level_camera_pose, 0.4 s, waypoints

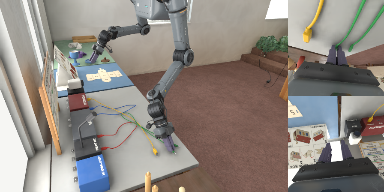R -380 461 1351, -51 82 -26, 46 0 -89, 33. L 148 681 687, 38 84 -40, 73 0 69, 8. Base. Camera 699, 1 49 87, 100 -2 0
R405615588449582474546500411033 L537670422538584460573500569008 B500500500

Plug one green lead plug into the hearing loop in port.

L535658420535584457578500563000
